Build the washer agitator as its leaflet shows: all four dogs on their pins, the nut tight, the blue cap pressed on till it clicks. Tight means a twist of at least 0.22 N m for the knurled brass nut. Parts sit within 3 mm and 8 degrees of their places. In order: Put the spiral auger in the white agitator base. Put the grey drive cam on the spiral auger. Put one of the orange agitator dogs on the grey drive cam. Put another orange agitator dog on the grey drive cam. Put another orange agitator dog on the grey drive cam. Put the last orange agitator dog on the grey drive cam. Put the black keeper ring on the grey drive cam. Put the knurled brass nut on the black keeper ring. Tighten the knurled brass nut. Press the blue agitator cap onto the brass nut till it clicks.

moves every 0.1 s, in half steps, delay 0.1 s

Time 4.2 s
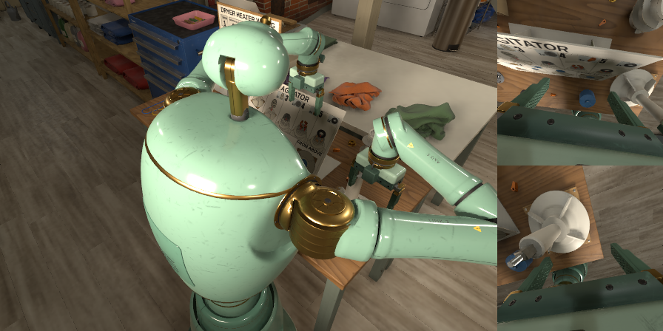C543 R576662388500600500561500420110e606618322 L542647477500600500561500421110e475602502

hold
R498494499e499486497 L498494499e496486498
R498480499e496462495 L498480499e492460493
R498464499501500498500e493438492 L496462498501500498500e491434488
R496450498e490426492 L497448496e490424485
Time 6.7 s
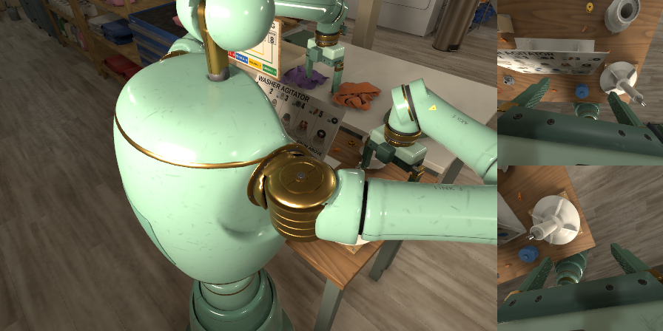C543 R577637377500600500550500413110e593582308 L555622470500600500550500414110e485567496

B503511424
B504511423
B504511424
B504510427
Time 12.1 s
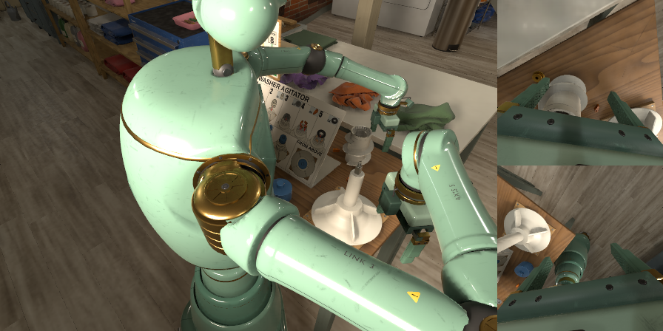C543 R570637341500600500507500400110e551582271 L614686475500600500506500400110e546607484

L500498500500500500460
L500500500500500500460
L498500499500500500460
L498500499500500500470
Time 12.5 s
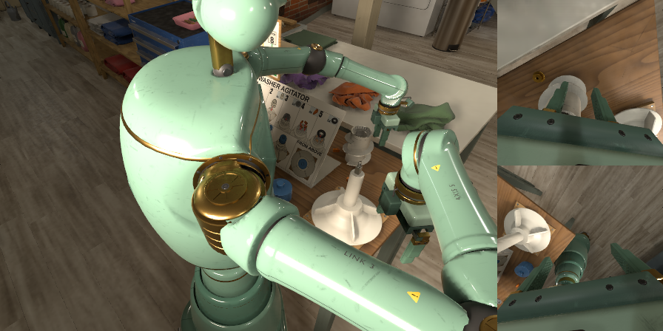C543 R570637341500600500507500400110e551582271 L614686475500600500506500400030e546607483

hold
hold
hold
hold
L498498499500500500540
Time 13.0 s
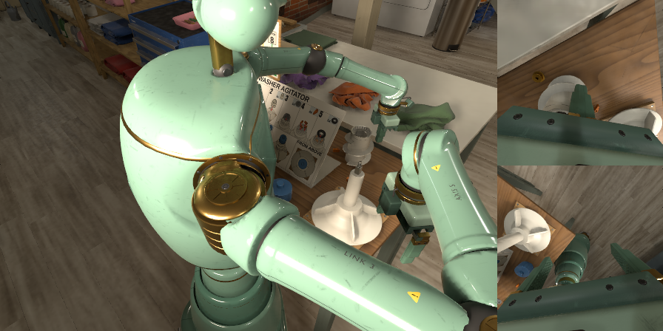C543 R570637341500600500507500400110e551582271 L614686475500600500506500400000e546607483

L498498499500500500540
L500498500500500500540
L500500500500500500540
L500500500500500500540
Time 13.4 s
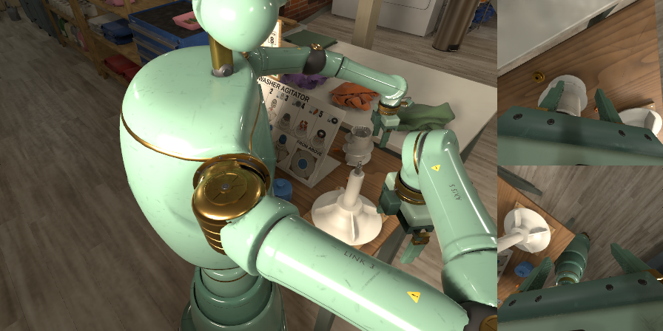C543 R570637341500600500507500400110e551582271 L614686475500600500506500400073e546607483

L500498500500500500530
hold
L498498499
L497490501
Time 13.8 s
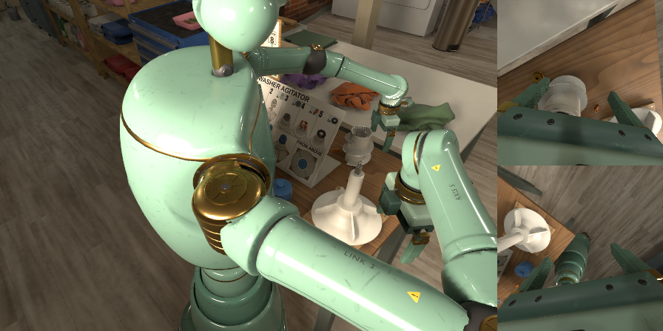C543 R570637341500600500507500400110e551582271 L614686475500600500506500400110e546607483

L499474502e499478511
L500458500
L498450499
L498450499
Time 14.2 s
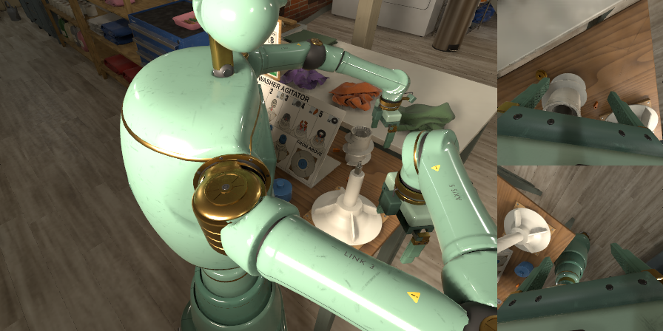C543 R570637341500600500507500400110e551582271 L614680475500600500506500400110e546603485

L500456500
L499470502
hold
hold
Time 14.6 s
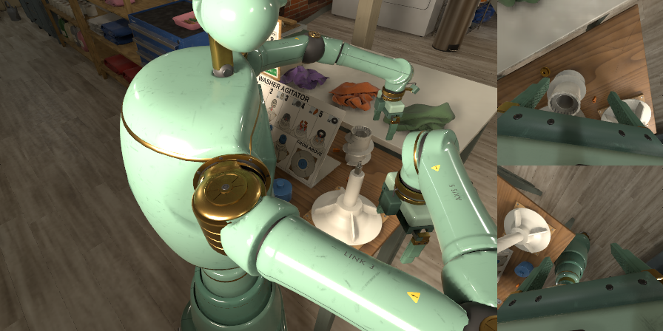C543 R570637341500600500507500400110e551582271 L614672475500600500506500400110e545599488

L498500499
hold
L489498503501500503500
L475498509500500509500
L457496515499500515500
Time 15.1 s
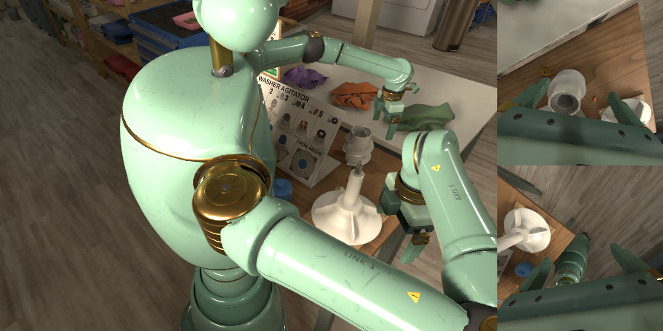C543 R570637341500600500507500400110e551582271 L613672475499600500506500400110e544598488

L443496521497500521500
L440498522499500522500
L449498518498500520500
L466498511499500513500
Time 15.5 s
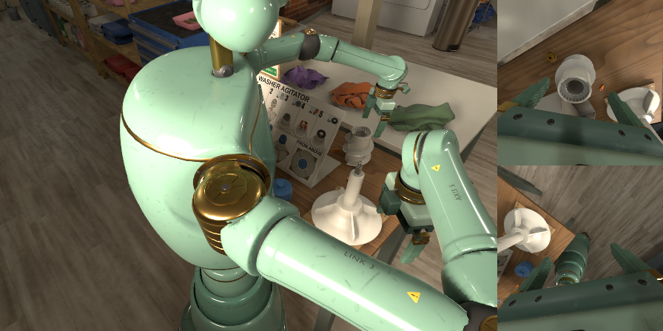C543 R570637341500600500507500400110e551582271 L603672479487599499506500400110e541598492

hold
L495500502
hold
hold
L500516500499500502500
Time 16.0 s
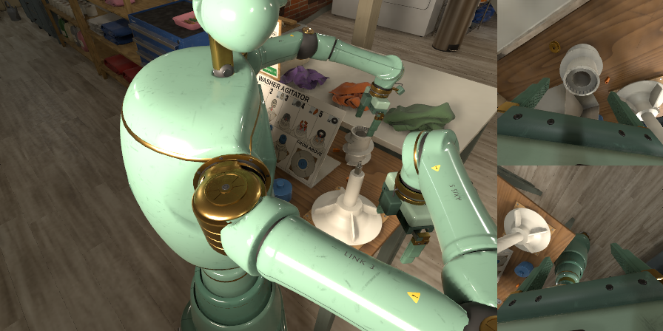C543 R570637341500600500507500400110e551582271 L598672480481598499506500400110e540598493

L498532499
L498546499
L500550500
L498546499
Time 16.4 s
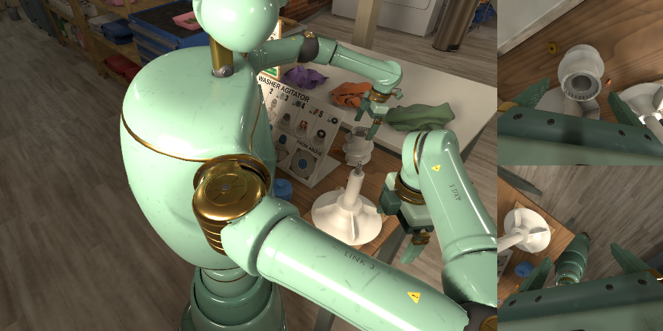C543 R570637341500600500507500400110e551582271 L598677480480598499506500400110e541601491

L500536500
L500520500
hold
hold
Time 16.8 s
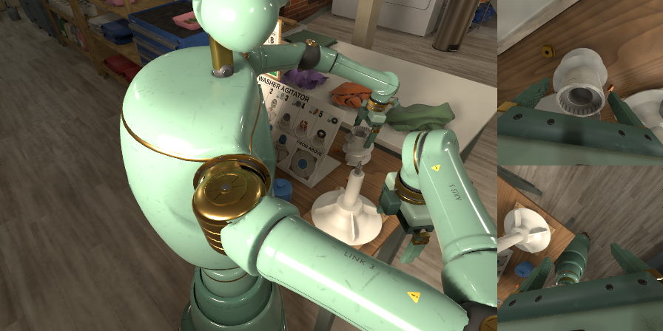C543 R570637341500600500507500400110e551582271 L598685480480598498506500400110e542605489

hold
hold
L498500499500500500460
L498500499500500500460
L500500500500500500460
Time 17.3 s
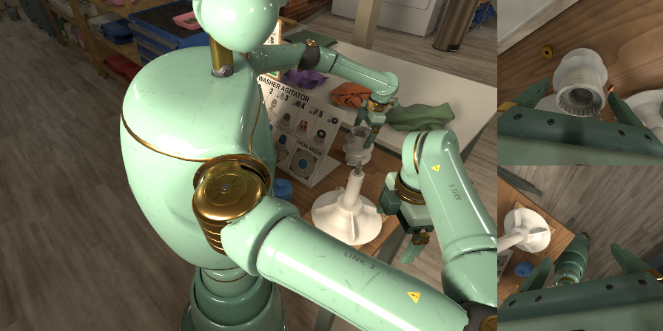C543 R570637341500600500507500400110e551582271 L598685480480598499506500400105e542605489

L499500502500500500460
L500500500500500500490
L500498500500500500490
L500498500500500500490
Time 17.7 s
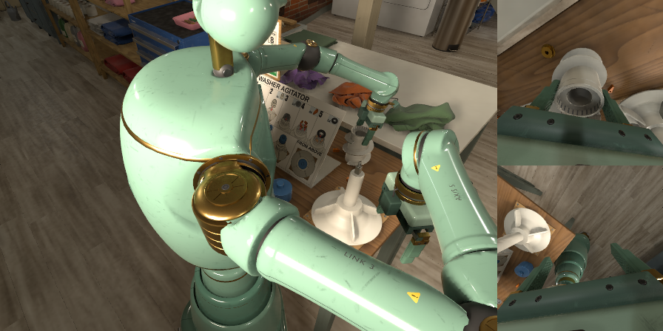C543 R570637341500600500507500400110e551582271 L598685480480598499506500400075e542605489

hold
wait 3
L498482499
L496464495
L494444478e496462516
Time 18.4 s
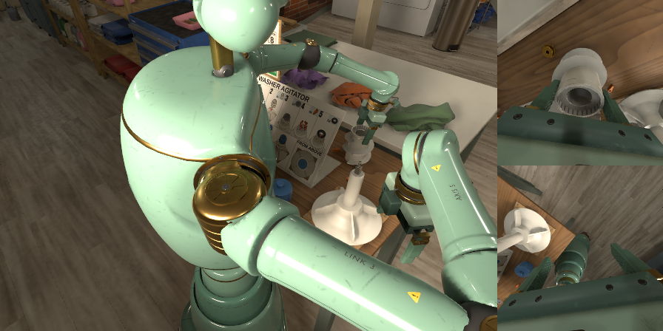C543 R570638341500600500507500400110e551582271 L598683480480598499506500400075e542605489

L491430458
L487418440
L483410427
L482406421
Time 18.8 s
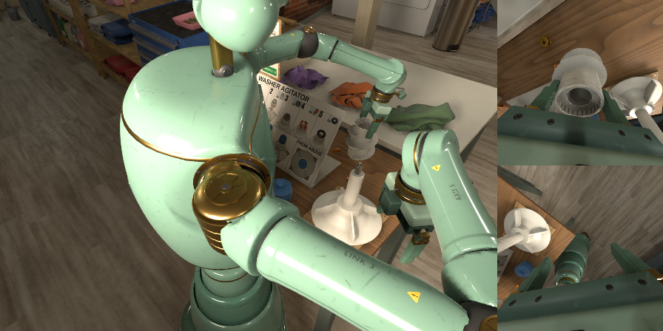C543 R570637341500600500507500400110e551582271 L596669471480598499506500400075e541596493

L482404421
L481404419
L481404419
L479404418
